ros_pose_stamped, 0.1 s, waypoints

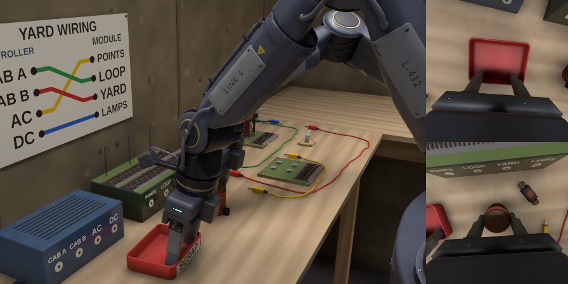R 536 52 39, 17 0 -99, 0 -100 0, 55. L 499 241 25, 21 3 -98, 11 -99 0, 61. Base. Camera 135 816 454, 44 -84 -33, -88 -47 0
right_pose: {position: {x: 0.5363, y: 0.0523, z: 0.0388}, orientation: {x: 0.996, y: 0.001, z: 0.085, w: 0.000}}
right_gripper: {position: 0.0550}
left_pose: {position: {x: 0.4991, y: 0.2406, z: 0.0254}, orientation: {x: -0.993, y: -0.053, z: -0.104, w: 0.008}}
left_gripper: {position: 0.0610}
base: {forward: 0.0000, left: 0.0000, turn_left: 0.000}

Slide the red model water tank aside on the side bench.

right_pose: {position: {x: 0.5374, y: 0.0530, z: 0.0397}, orientation: {x: 0.996, y: 0.001, z: 0.086, w: -0.001}}
right_gripper: {position: 0.0520}
left_pose: {position: {x: 0.4992, y: 0.2404, z: 0.0253}, orientation: {x: -0.993, y: -0.053, z: -0.104, w: 0.007}}
base: {forward: 0.0000, left: 0.0005, turn_left: -0.001}
